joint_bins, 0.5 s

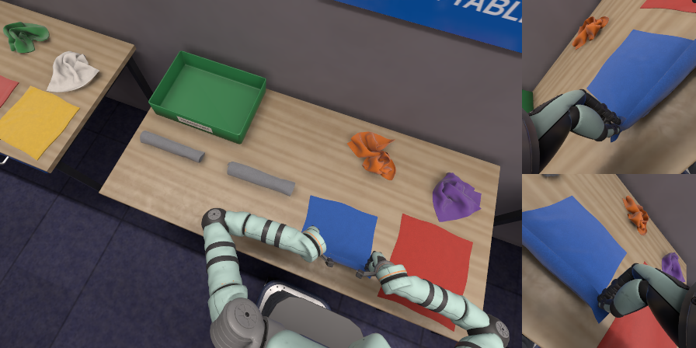R joints 58 45 -59 131 94 -126 131, 361 -96 90, -32 0 -95, 95 -1 -32, 0, tips 12 31 104, 18 35 103, 4 41 105. L joints 55 49 -56 134 92 -124 127, 359 119 88, -31 0 -95, -95 0 31, 0, tips 12 -32 104, 20 -40 105, 4 -41 105. Torso joints 243. Base. Camera 186 225 1122, 31 13 -94, 39 -92 0

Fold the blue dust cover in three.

125 120 136 94 130 142 94 0 128 128 128 128 128 128 128 128 128 126 122 133 96 134 140 97 0 128 128 128 128 128 128 128 128 128 128 128 128 128
